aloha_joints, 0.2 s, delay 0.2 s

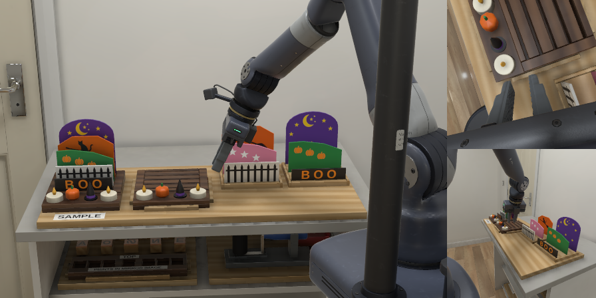R joints -20 35 94 31 38 109, 497 230 104, 16 39 -91, 93 -38 0, 23. Torso joints 512. Camera -976 774 708, 88 -33 -34, -36 -93 -1
[-0.341, 0.610, 1.646, 0.538, 0.657, 1.904, 0.21, 0.512]

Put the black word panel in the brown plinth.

[-0.118, 0.553, 1.726, 0.579, 0.744, 1.633, 0.21, 0.512]
